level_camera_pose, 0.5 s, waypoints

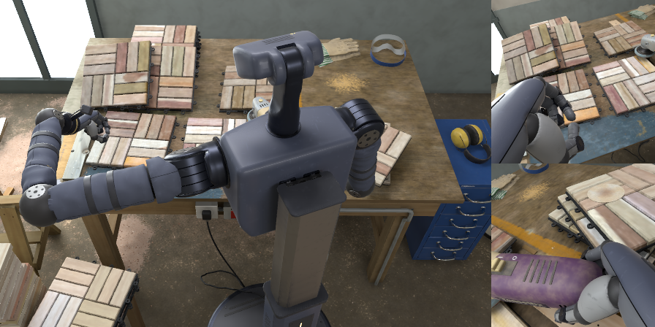R 136 1288 1259, -27 73 63, 95 11 28, 40, tips 13 11 127, 19 73 125, 3 59 126, -12 58 122, -27 60 109. L -417 1057 1042, 47 88 1, 2 0 -100, 0, tips 18 -37 106, 19 -56 108, 6 -44 74, -10 -40 66, -21 -39 60. Base. Camera 1380, 0 75 66, 100 -1 0
R534822565473573563595511528040t500500500i500500500m500500500r500500500l500500500 L396764511547588501502500400000t500500500i500500500m500500500r500500500l500500500 B500500500

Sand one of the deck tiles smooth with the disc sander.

R534824565472571564595511528024t506523499i501481495m501488495l499500500 L396764510547588501502500400000r500501500
